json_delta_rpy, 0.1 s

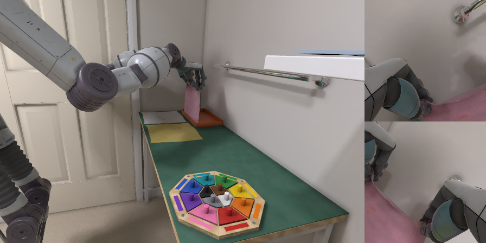R 860 90 964, 39 8 -92, 90 16 40, 0, tips 18 51 153, 27 65 155, 6 64 156. L 895 285 962, 40 -1 -92, -92 -1 -40, 0, tips 21 -51 154, 30 -65 156, 6 -62 154. Base. Camera 355 -900 1128, 37 87 -31, 92 -38 3

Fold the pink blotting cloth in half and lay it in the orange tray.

{"right": {"position": {"x": 0.0, "y": 0.1, "z": -1.1}}, "left": {"position": {"x": 0.0, "y": -0.1, "z": -1.0}}}
